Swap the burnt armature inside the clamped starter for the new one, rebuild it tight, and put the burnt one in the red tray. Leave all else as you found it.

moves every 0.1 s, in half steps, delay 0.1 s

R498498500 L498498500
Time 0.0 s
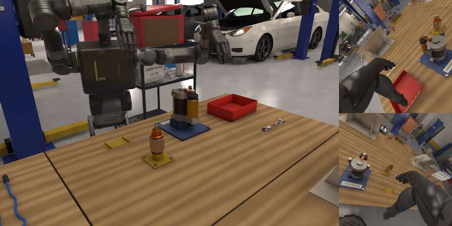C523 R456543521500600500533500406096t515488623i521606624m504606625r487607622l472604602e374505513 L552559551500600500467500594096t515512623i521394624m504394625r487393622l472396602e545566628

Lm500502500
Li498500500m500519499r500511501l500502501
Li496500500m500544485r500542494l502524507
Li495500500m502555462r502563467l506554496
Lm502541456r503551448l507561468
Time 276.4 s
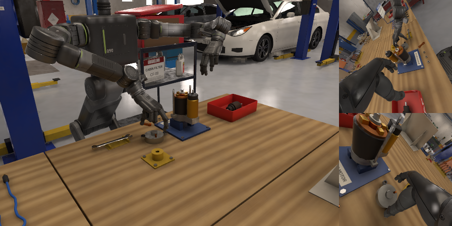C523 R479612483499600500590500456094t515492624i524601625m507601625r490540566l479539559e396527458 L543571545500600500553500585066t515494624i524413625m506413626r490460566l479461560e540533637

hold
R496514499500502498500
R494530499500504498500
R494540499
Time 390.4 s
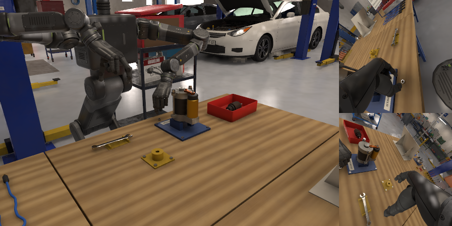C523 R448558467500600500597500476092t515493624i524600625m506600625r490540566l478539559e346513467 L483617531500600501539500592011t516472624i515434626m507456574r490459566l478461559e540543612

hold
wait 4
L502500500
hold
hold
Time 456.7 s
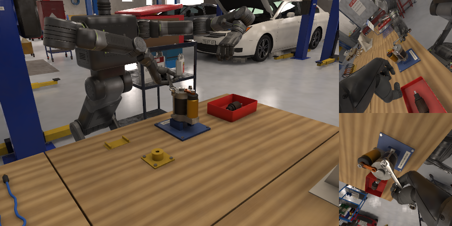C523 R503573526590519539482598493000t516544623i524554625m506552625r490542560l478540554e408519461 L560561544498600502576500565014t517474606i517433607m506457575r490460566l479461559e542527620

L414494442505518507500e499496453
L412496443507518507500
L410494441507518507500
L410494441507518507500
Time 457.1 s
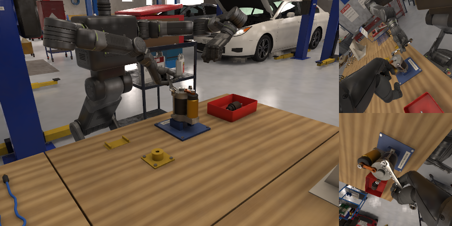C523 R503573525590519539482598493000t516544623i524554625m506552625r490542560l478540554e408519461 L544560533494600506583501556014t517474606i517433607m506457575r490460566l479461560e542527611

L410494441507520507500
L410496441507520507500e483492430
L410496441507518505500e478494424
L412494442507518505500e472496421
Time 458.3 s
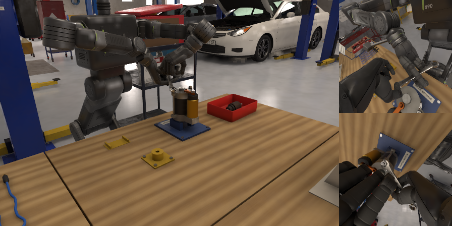C523 R502573525590519539482598493000t516544623i524554625m506552625r490542560l478540554e408519461 L499569507489597522596505527014t517474606i517433607m506457575r490460566l479461560e529530575

L497524508
hold
hold
hold
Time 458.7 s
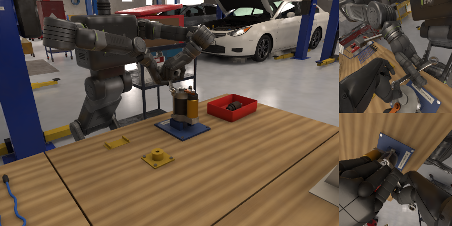C523 R502573525590519539482598493000t516544623i524554625m506552625r490542560l478540554e408519461 L498573508489597522596505527014t517474606i517433607m506457575r490460566l479461560e530534577

hold
L498508502507504497500
L496518501513508496500
L493524503513508496500
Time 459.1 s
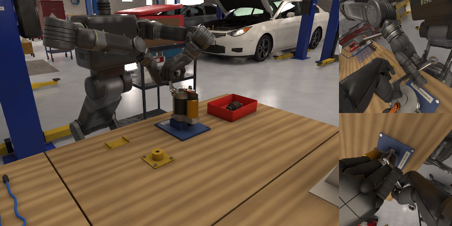C523 R502573525590519539482598493000t516544623i524554625m506552625r490542560l478540554e408519461 L498574509491596525597503525014t517474606i517433607m506457575r490460566l479461560e530534576

L495522505507504497500
L497522508
L499518508e502506500
L499512508e503500505
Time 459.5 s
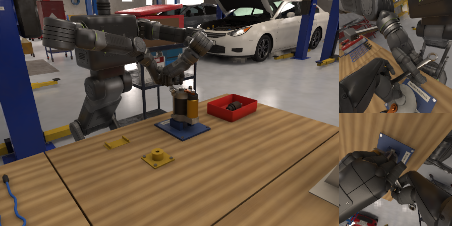C523 R502573525590519539482598493000t516544623i524554625m506552625r490542560l478540554e408519461 L498580509493595530597500522014t517474606i517433607m506457575r490460566l479461560e528536573

L499502504500500500500t500498500i500502500
L498498502t500496500i500505500
Lt500496500
Lt500496500i500505500
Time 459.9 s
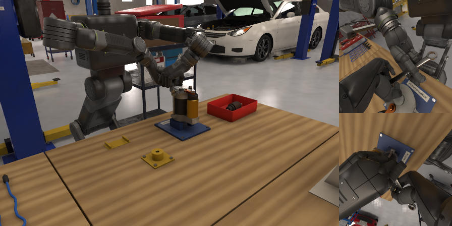C523 R502573525590519539482598493000t516544623i524554625m506552625r490542560l478540554e408519461 L498581510493595530597500522010t517471606i518436608m506457575r490460566l479461560e528536574

Li500505500
Li500505500
Lt500503500i500505500
Li500505500
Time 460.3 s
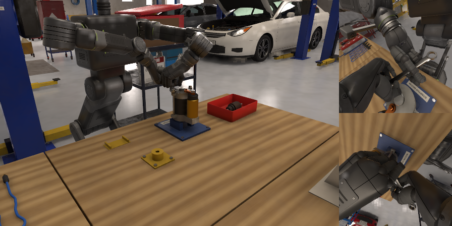C523 R502573525590519539482598493000t516544623i524554625m506552625r490542560l478540554e408519461 L498581510493595530597500522004t517468606i518441608m506457575r490460566l479461560e528536574

Lt500499500i500501499m500500499
Lt501495499i501502498m500500497r500499498l500500498
Lt501494498i501503497m500500497r500500497l501500497
Li501504498m500500497r500500497
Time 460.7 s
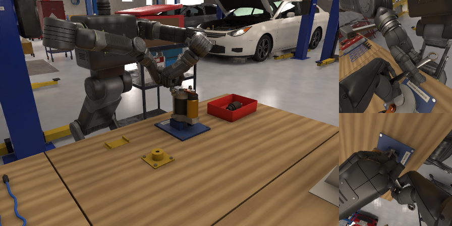C523 R502573525590519539482598493000t516544623i524554625m506552625r490542560l478540554e408519461 L498581510493595530597500522004t517468606i519443608m506457573r490460565l478460558e528536574

Lm500500497r500500497l501500498
Lt500497499i500504499m500500497r500500497l500500498
Lm500500497r500500497l500500498
Lm500500497r500499498l500500498
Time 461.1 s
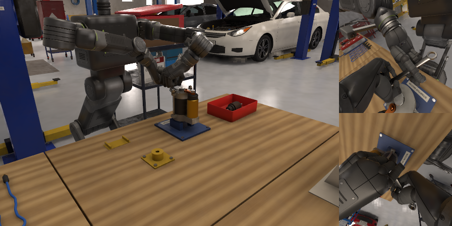C523 R502573525590519539482598493000t516544623i524554625m506552625r490542560l478540554e408519461 L498581510493595530597500522003t518467607i518442608m506457569r490460561l479460555e528536574

hold
hold
Rt499497500i500501500m500502500r500499501l501500501 Li501504498m500499499r499499499l500499499
R500498502500498500500t499491501i500506500m500508500r500500502l501499504
Rt499487502i501508501m500511501r500501503
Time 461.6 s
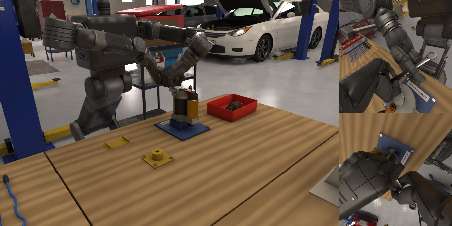C523 R502573525590519539482598493000t516544623i524554625m506552625r490542561l478540554e408519461 L498581510493595530597500522003t518467607i518442608m506457566r490459559l479460554e528536574

Rt500489501i500508500r500500503l500499504
R498498502r500500503l500500502
Rt500497500m500502500r499499503
R495498503500502500500r499499503 L498496502498500500500
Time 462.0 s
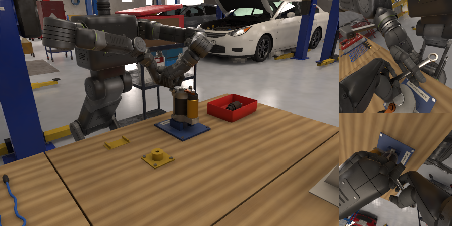C523 R502573525590519540482598493017t515531624i524563625m506563625r490541564l479539559e408519461 L498581510493595530597500522003t518467607i519442608m506456566r490459559l478459553e528536574

R493498507498506498500r500499503 L498494502496500497500
R490500511498508498500r500499502 L498492502492500497500t500496497i501505497m500500499r500499499l500499499
R486502514498510498500 L497490504488500496500
R483500516496512497500 L497490504486500496500m500499498r500499498l500499498
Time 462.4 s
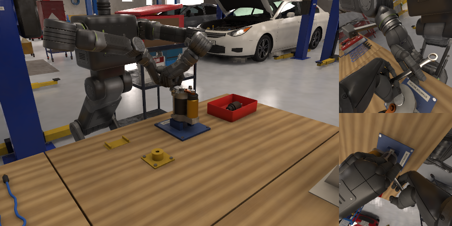C523 R501573526591518537483598493019t515530625i524564625m506564625r490540568l479539560e408520461 L498580510494596527597499522003t518467607i519443608m506456566r490458558l478459553e529536575

R479500517497514495500r500500499 L497490504485500496500
R479500519497516495500 L497490504483500495500i500503499m500500499
R479500519499516496500i500499500r500500498 L499492506483500495500
R479500517497516495500e519520507 L499492506483500495500
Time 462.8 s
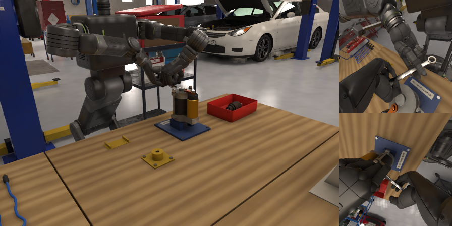C523 R498574529595517527485599493020t515530625i524565625m506564625r490540567l479539560e410525462 L497579510497599517597499522003t518467607i519443607m506455564r490458556l478458551e532535580

R479500517497516495500e523518510 L497492504483500495500
R481500515497514495500e523516510 L497490504485502496500
R484500514499512496500e521514509 L497492504488502496500t499498498m500500501r500500501l501501501
R488498510498508498500i499498500 L498494502490500496500
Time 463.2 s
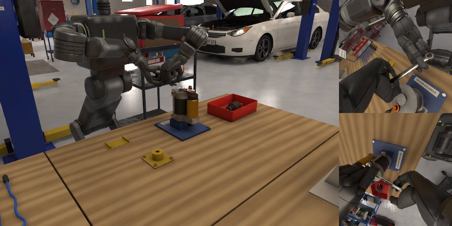C523 R494574531597514517487599492020t515530625i524564625m506564625r490540566l479539559e414529463 L497578510500600506597499522003t518467607i518442608m506455564r490458556l478458551e534535585

R491498507498506498500 L498496502
hold
hold
hold
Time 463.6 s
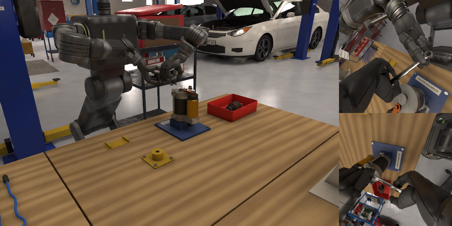C523 R492574533599512511489599492019t515530625i523564626m506564625r490540566l479539559e417531464 L497577510502600500597498522003t518467607i518442608m506455564r490458557l478459552e535535587

Ri500499500
L500498502498500500500
R500500502
hold
hold
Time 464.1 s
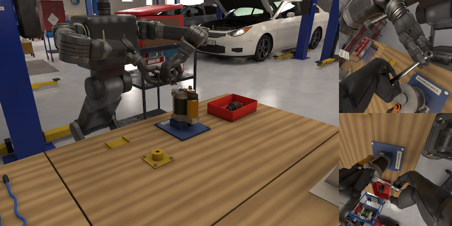C523 R493574533599512511488599492019t515530625i523564626m506564625r490540566l479539559e417531464 L498577510502600499597498522003t518467607i518442608m506455564r490458557l478459552e535535587

Ri501499500
hold
Ri500499499
R496496501498496500500i500499499
R492496499498494500500
R490498498496492499500
R490498498496492499500
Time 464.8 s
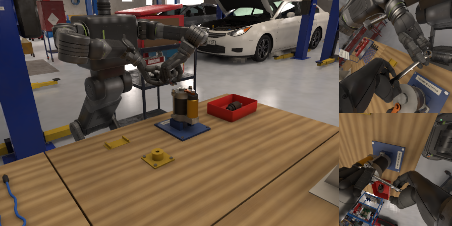C523 R492574533598512513489599491019t515530625i524564625m506564625r490540566l479539559e416530464 L498577510502600499597498522003t518467607i518442608m506455564r490458557l478459552e535535587

R492498499496492499500 L498498500
R492496499496492499500i499499500
R492496499496492497500
R492496499498492498500
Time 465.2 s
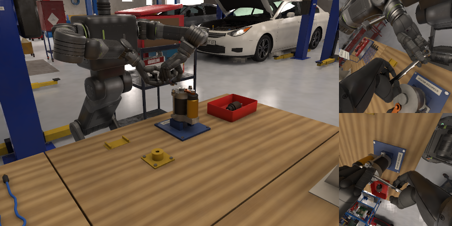C523 R491574532597513519490599488019t515530625i524564625m506564625r490540566l479539559e413529463 L497577510502600499597498522003t519467607i518442608m506455564r490458557l478459552e535535587

R494498499
hold
R498498502498500500500
hold
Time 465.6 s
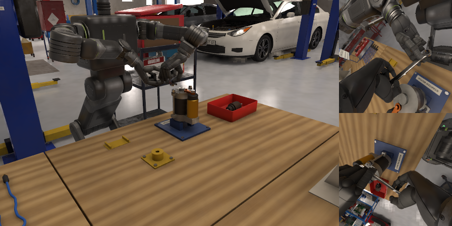C523 R490574532597512522491599487019t515530625i523564625m506564625r490540566l479539559e411529462 L497577510502600499597498522003t518467607i518442608m506455564r490458557l478459552e535535587

R500498502
hold
L498498502
R496498501
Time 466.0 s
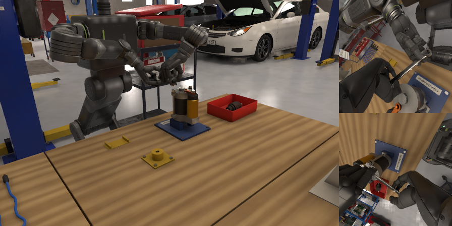C523 R490574532597512522491599486019t515530625i523564625m506564625r490540566l479539559e411529462 L498577510502600499597498522003t518467607i518442608m506455564r490458557l478459552e535535587

R494500501
hold
hold
Rt500506500i500499500m500495500
hold
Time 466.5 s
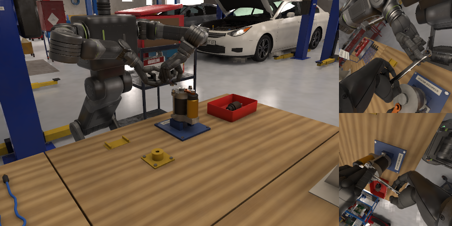C523 R489574532597512522491599486019t515530625i523564625m506564625r490540566l479539559e411529462 L497577510502600499597498522003t518467607i518442608m506455564r490458557l478459552e535535587

Rm500495500
Rt500505500m500499500
Rt500505500
Rt500505500i500501500
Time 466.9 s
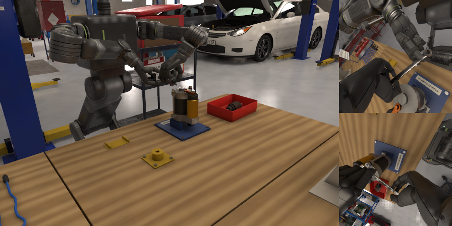C523 R489574532597512522491599486011t515536625i523563625m506560626r490540566l479539559e411529462 L497577510502600499597498522003t518467607i518442608m506455564r490458557l478459552e535535587

Rt500505500
Rt500502499i500498500m500497499
Rt501507497i500495499m500494498r500501498l500500499
Rt501512494i499492497m500491496r500500497l501500497
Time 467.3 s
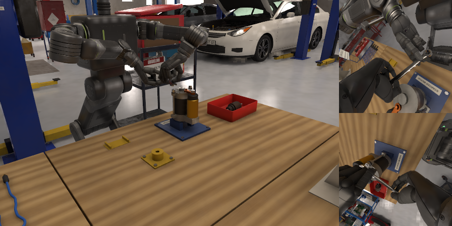C523 R489574532597512522491599486005t515542625i523563626m506560626r490540566l479539559e411529462 L497577510502600499597498522003t518467607i518442608m506455564r490458557l478459552e535535587

Rt501515493i499492497m499491496
Rt501513494r500500497l501501497
Ri499493498r500500497
Rl500500498
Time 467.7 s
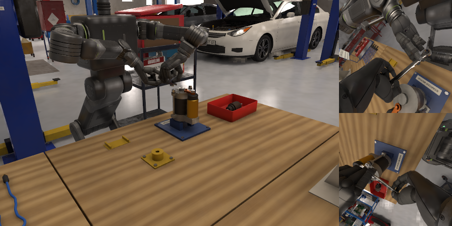C523 R489574532597512522491599486000t516544623i523560624m506558625r490540562l479540556e411529462 L497577510502600499597498522003t518467606i518442609m506455564r490458557l478459552e535535587

Rr500500497l500500498
Rl500500498 Lt498498498i501505497m500500501r500500501l500500501
hold
Rr500501498l500501498 Lt499499499i501503499
Lt500500501i500500501m500500499r500500499l500500499
L498498502500498500500t500501500i500499500
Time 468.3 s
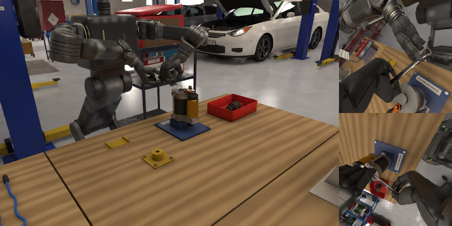C523 R489574532597512522491599486000t516544623i523560625m505557625r490540558l478541552e411529462 L497577510502600499597498522003t518467606i518441609m506455565r490458558l478459553e535535587

Rr500501499l500501499 Lt500502500i499498500
Lt500503500i499497499
R498498500 Lt500503500i499496500m500500501l501500501
Rr500501499 Lt499506500i499492499m500501505r500502503l501502503
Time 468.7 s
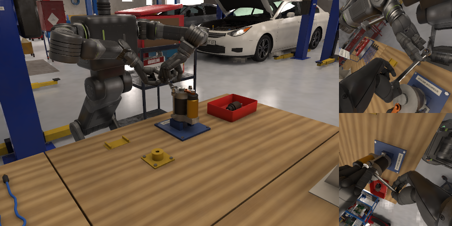C523 R489574532597512522491599486000t516544623i523561625m505557625r490541557l478542551e411529462 L497577510502600500597498523007t518470607i518439608m506455564r490458557l478459552e535535587

Lt499504500i499494500m500501507r500503504
L500486502m500501507r500501506l500501505
L500466502i500499500m500500505
L500450502r500499503l500500503
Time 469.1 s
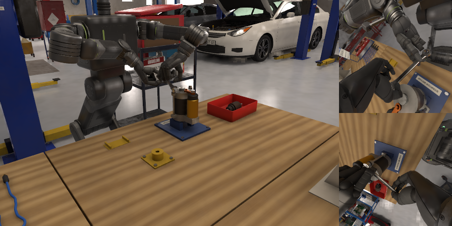C523 R489574532597512522491599486000t516544623i523561625m505556625r490542556l478542551e411529462 L497575510502600500597498523014t517474607i517432608m506457572r490460563l478461557e535535587

L498446502r500500502e500468498
L501448504m500500501r500500502l501500502
R498498502t499512495i499492497r499501499 L513452508500498500500
L533462519500492500500
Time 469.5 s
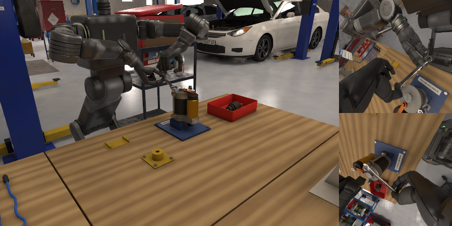C523 R489574532597512522491599486000t516544623i523561625m505556625r490542556l478542551e411529462 L498565510502600499597498523015t517474607i517432608m506457574r490460565l479461559e535529587

L557478533500486500500
L579488549500482500500
L594496557500480500500e519500570
L602498561500478502500e517496574
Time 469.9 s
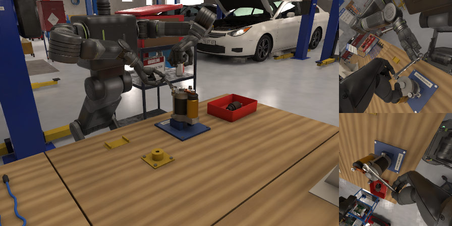C523 R489574532597512522491599486000t516544623i523561625m505557625r489543556l478542551e410529462 L512561518502600499594498534015t517474607i517432608m506457574r490460566l479461560e538528595

L604498561502478502500e511498569
L602498559502478500500e506502562
L602498557500476500500e505500556
L602498559500476500500e504498549
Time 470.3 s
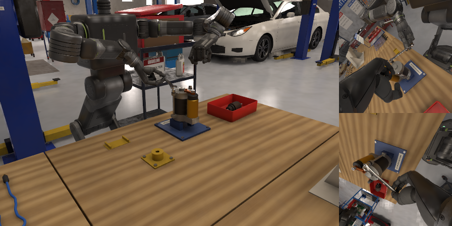C523 R489574532597512522491599486000t516544623i523561625m505557625r489543556l478542551e410529462 L534561530501600500587499549015t517474607i517432608m506457574r490460566l479461560e541527610

L602496561500478500500e502498541
L596494556500478500500e499498532
L587498550500480500500e498498524
L570500542502484498500
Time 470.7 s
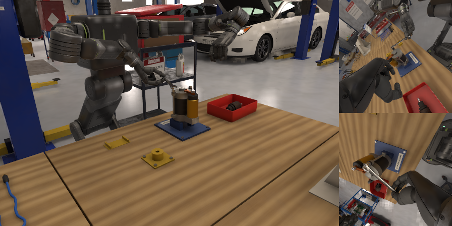C523 R489574532597512522491599486000t516544623i523561625m505557625r489543556l478542551e410529462 L556561542500600500578501563015t517474607i517432608m506457574r490460566l479461560e542527620

L552498530502488498500
L530496517500494498500
L511496508
hold
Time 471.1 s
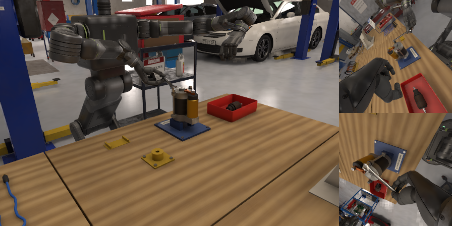C523 R489574532597512522491599486000t516544623i523561625m505557625r489543556l478542551e410529462 L566561547500600500573500568015t517474607i517432608m506457574r490460566l479461560e542527621

hold
L496498499500498500500
hold
L498498500500500500500
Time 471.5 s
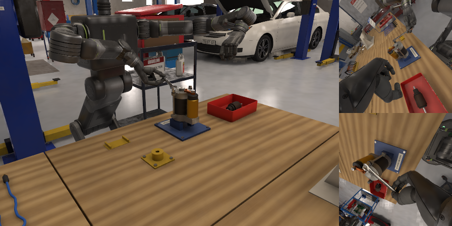C523 R489574532597512522491599486000t516544623i523561625m505557625r489543556l478542551e410529462 L566561547500600500573500568015t517474607i517432608m506457574r490460566l479461560e542527621

Rt498512495
L496496499
hold
R498496500
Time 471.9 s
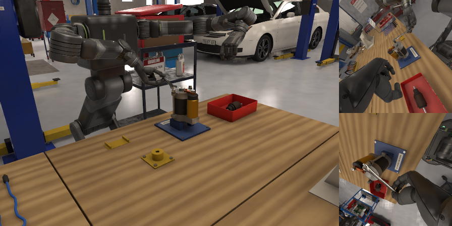C523 R489574532597512522491599486000t515544623i523560625m505557625r489543556l478542551e410529462 L566561547500600500573500568015t517474607i517432608m506457574r490460566l479461560e542527621

R500484498
R509474497500498502500
R524480492497494504500e504462503
R541488486495490505500e511460508
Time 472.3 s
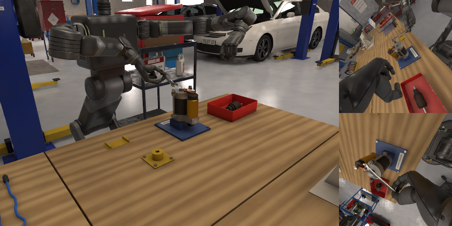C523 R491571532596513523490598486000t515544623i523560625m505557625r489543556l478542551e410527462 L566561547500600500573500568015t517474607i517432608m506457574r490460566l479461560e542527621

R549494483495488507500e513464508
R549496483495488507500e511470506
R534502487495492503500e513486508
R517514493498494502500e508502503
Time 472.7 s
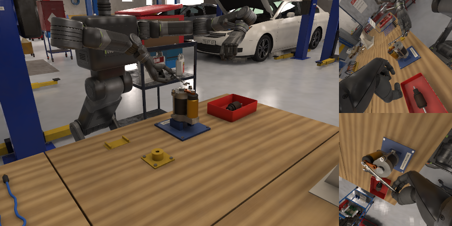C523 R501570528594518530487597481000t515544623i523560625m505557625r489543556l478542551e413519463 L566561547500600500573500568015t517474607i517432608m506457574r490460566l479461560e542527621

R505514497e506506503
hold
hold
hold
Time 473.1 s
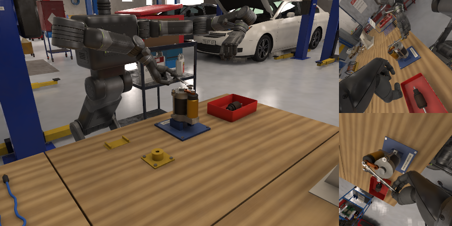C523 R503573528593519532487597480000t515544623i523560625m505557625r489543556l478542551e414519463 L566561547500600500573500568015t517474607i517432608m506457574r490460566l479461560e542527621

R496504499
R496512497
R497516495
R497514495500500498500
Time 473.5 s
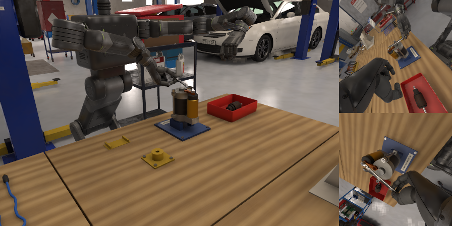C523 R503574528593519532487597480000t515544623i523560625m505557625r489543556l478542551e414521463 L566561547500600500573500568015t517474607i517432608m506457574r490460566l479461560e542527621

R497508495
R501504496
R503500496
R503498496
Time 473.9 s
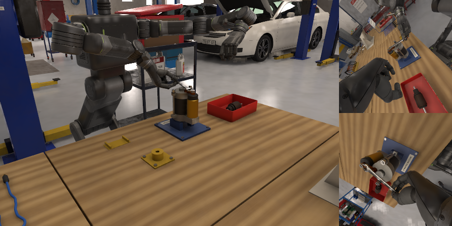C523 R503576527593518532487597481000t515544623i523560625m505557625r489543556l478542551e413523463 L566561547500600500573500568015t517474607i517432608m506457574r490460566l479461560e542527621

R501496494
R499496494
R499498496
R500498498
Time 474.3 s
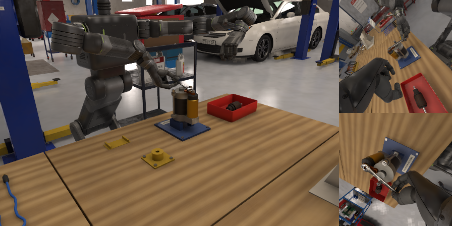C523 R504576526593518532487597480000t515544623i523560625m505557625r489543556l478542551e413523463 L566561547500600500573500568015t517474607i517432608m506457574r490460566l479461560e542527621

hold
R498498500
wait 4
R496496499
hold
hold
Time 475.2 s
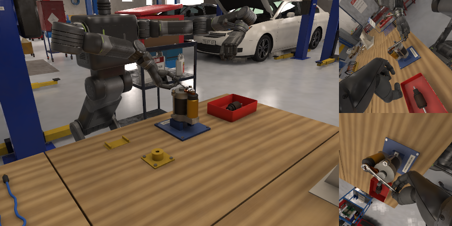C523 R504576525593519532487597481000t515544623i523560625m505557625r489543556l478542551e413523463 L566561547500600500573500568015t517474607i517432608m506457574r490460566l479461560e542527621

hold
R501498496497500504500
R505500493497502506500
R511500498497506506500
R512500504498512502500
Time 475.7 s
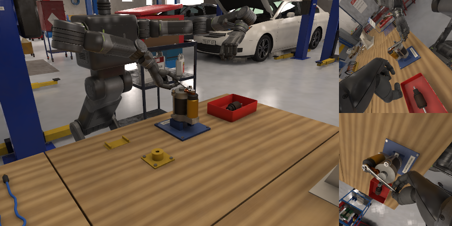C523 R505577524593521531484597480000t515544623i523560625m505557625r489543556l478542551e414521463 L566561547500600500573500568015t517474607i517432608m506457574r490460566l479461560e542527621

R513498506498516500500e532500515
R511498508500516500500
R505496505
hold
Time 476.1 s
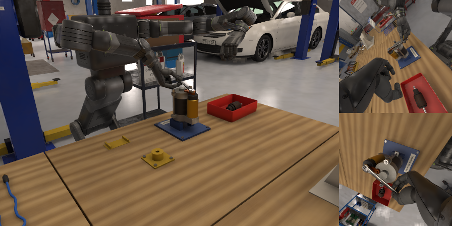C523 R508577525595522522482596480000t515544623i523560625m505557625r489543556l478542551e420521466 L566561547500600500573500568015t517474607i517432608m506457574r490460566l479461560e542527621

hold
R506498503500508500500
R513498508500516500500
R519498509500520500500
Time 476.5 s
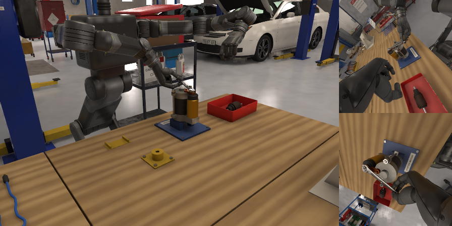C523 R509577526596522517481596482000t515544623i523560625m505557625r489543556l478542551e421522467 L566561547500600500573500568015t517474607i517432608m506457574r490460566l479461560e542527621

R517498509498518500500
R509498506498512500500
R500498500500504498500
hold
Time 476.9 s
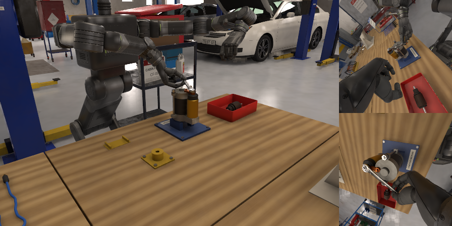C523 R513577527597522507479596483000t515544623i523560625m505557625r489543556l478542551e428523471 L566561548500600500573500568015t517474607i517432608m506457574r490460566l479461560e542527621

R496496499
R500496500500502500500
R512498504500512500500t498512495i499491497m501494497
R521498507498522500500
